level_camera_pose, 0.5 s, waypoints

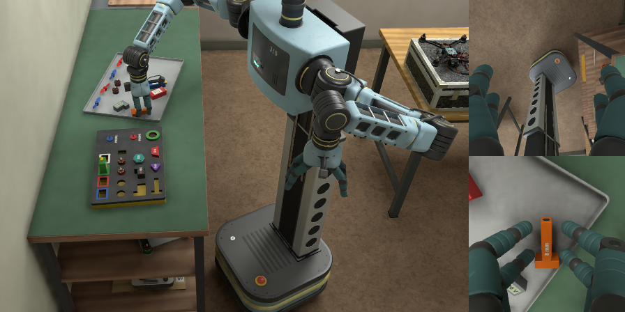R -302 1168 1447, 0 100 0, 31 0 -95, 30, tips 19 -23 131, 19 23 131, -19 23 131, -19 -23 131. L 222 872 814, 0 100 0, -99 0 15, 112, tips 19 66 131, 19 -66 131, -19 -66 131, -19 66 131. Base. Camera 2046, 2 70 72, 100 -3 0
R424792612500600500531500405030t500500500i500500500m500500500r500500500 L556718454500600500401500515112t500500500i500500500m500500500r500500500 B500500500

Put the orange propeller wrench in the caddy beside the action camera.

R424792612500600500531500405014t500508499i500490499m500491499r500509499
